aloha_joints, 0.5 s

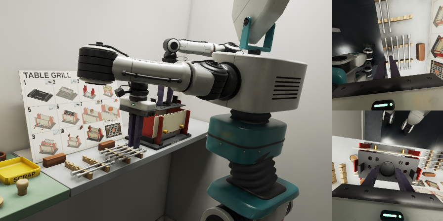R joints 108 3 -97 76 108 -89 56, 463 37 175, 1 -1 -100, -26 97 -1, 60. L joints 106 78 -111 137 89 -84 -16, 306 296 62, -1 0 -100, 96 27 -1, 14. Torso joints 392. Base. Camera -436 818 397, 73 -65 -21, -64 -76 12
[1.849, 1.355, -1.932, 2.385, 1.551, -1.469, -0.279, 0.11, 1.893, 0.059, -1.690, 1.327, 1.893, -1.558, 0.986, 0.47, 0.392, 0.000, 0.000, 0.000]

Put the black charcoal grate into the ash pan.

[1.850, 1.356, -1.931, 2.386, 1.552, -1.470, -0.279, 0.11, 1.810, 0.063, -1.761, 1.375, 1.827, -1.454, 1.005, 0.39, 0.391, 0.000, 0.000, -0.001]
